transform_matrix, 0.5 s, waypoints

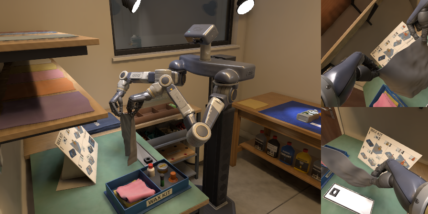R 507 -214 1065, -5 39 -92, 100 0 -5, 0, tips 16 39 126, 24 51 126, 9 52 128, -10 43 56, -22 41 51. L 522 3 1141, 37 -6 -93, -83 43 -36, 0, tips 16 -41 125, 24 -52 126, 7 -48 126, -10 -43 56, -22 -41 51. Base. Camera 955 988 1576, -49 -80 -35, -85 53 -3
right matrix: 0.017 0.999 -0.050 0.507 0.920 0.004 0.393 -0.214 0.393 -0.053 -0.918 1.065; gripper: 0.000; thumb: 0.016 0.039 0.126; index: 0.024 0.051 0.126; middle: 0.009 0.052 0.128; ring: -0.010 0.043 0.056; little: -0.022 0.041 0.051
left matrix: -0.420 -0.827 0.374 0.522 -0.901 0.429 -0.061 0.003 -0.110 -0.363 -0.925 1.141; gripper: 0.000; thumb: 0.016 -0.041 0.125; index: 0.024 -0.052 0.126; middle: 0.007 -0.048 0.126; ring: -0.010 -0.043 0.056; little: -0.022 -0.041 0.051
base: 0.000 0.000 0.000

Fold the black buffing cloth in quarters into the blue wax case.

right matrix: 0.003 1.000 -0.026 0.500 0.960 0.004 0.279 -0.219 0.279 -0.026 -0.960 1.081; thumb: 0.017 0.059 0.119; index: 0.022 0.043 0.122; middle: 0.005 0.039 0.121; ring: -0.010 0.043 0.055; little: -0.021 0.041 0.051
left matrix: -0.267 -0.943 0.200 0.509 -0.964 0.262 -0.054 0.011 -0.002 -0.208 -0.978 1.121; thumb: 0.017 -0.059 0.119; index: 0.021 -0.043 0.123; middle: 0.005 -0.039 0.121
base: 0.000 0.000 0.001
